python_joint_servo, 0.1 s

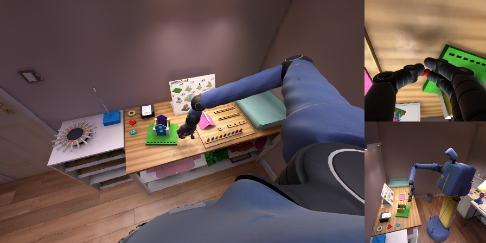R joints 79 53 -114 118 -50 -31 61, 637 -257 87, 26 9 -96, 8 99 12, 1, tips 0 -13 176, 15 7 177, -15 14 178. Torso joints 860. Base. Head -22 50. Camera 127 -37 911, 59 -24 -77, -37 -93 0
arm.servo_j([1.383, 0.920, -1.989, 2.055, -0.864, -0.540, 1.067])
arm.gripper.move(0.001)
arm.move_thumb(0.000, -0.013, 0.176)
arm.move_index(0.015, 0.007, 0.177)
arm.move_middle(-0.015, 0.014, 0.178)
torso.move(0.860)
base.move(0.000, 0.000, 0.000)
head.move(-0.382, 0.872)

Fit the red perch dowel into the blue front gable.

arm.servo_j([1.342, 0.789, -2.012, 2.111, -0.871, -0.856, 1.147])
arm.gripper.move(0.000)
arm.move_thumb(0.000, -0.010, 0.175)
arm.move_index(0.015, 0.008, 0.177)
arm.move_middle(-0.015, 0.009, 0.176)
